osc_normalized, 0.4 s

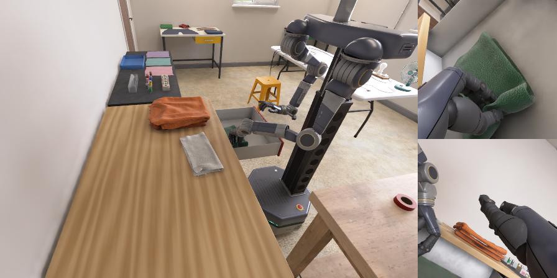R 179 -193 832, 88 6 -47, 47 3 88, 0, tips 64 96 80, 23 85 106, 5 84 111, -14 84 107, -36 115 94. L 373 -79 710, 0 0 -100, 0 100 0, 4, tips 24 -35 125, 27 -56 127, 5 -53 126, -13 -47 121, -28 -49 109. Base. Camera 790 821 1507, -19 -76 -62, -98 22 4

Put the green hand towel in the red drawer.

[0.000, 0.000, 0.000, 0.000, 0.000, 0.000, 1.00, 0.000, 0.000, 0.000, 0.000, 0.000, 0.000, 0.000, 0.000, 0.000, 0.000, 0.000, 0.000, 0.000, 0.000, 0.000, 0.001, 0.035, -0.017, 0.081, 0.008, 0.006, 0.44, -0.021, 0.272, 0.090, 0.007, -0.210, 0.047, -0.001, -0.156, 0.023, -0.001, -0.138, -0.001, 0.002, -0.133, 0.007, 0.000, 0.000, 0.000]
